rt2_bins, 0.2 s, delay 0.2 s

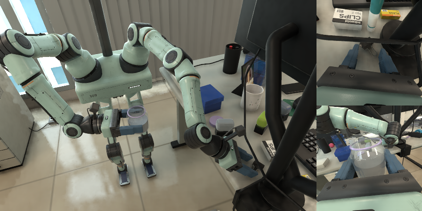R 390 50 142, 23 97 -1, 97 -23 0, 72. L 604 364 19, 30 73 -61, 93 -38 0, 52. Camera 914 0 619, -76 18 -63, 28 96 -7

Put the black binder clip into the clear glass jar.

0 128 128 128 128 128 128 87 125 129 128 128 128 128 113
